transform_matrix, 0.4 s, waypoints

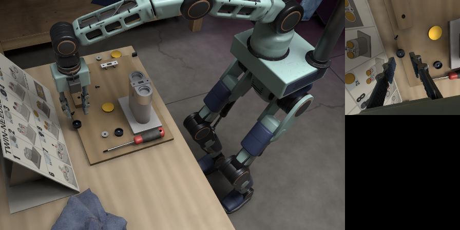R 697 -120 889, -2 1 -100, -99 16 2, 40. Camera 959 657 1851, -41 -49 -77, -83 55 9
matrix: -0.157 -0.987 -0.016 0.697 -0.988 0.157 0.008 -0.120 -0.005 0.017 -1.000 0.889; gripper: 0.040

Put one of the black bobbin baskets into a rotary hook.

matrix: -0.157 -0.988 -0.003 0.702 -0.988 0.157 0.007 -0.120 -0.006 0.004 -1.000 0.842
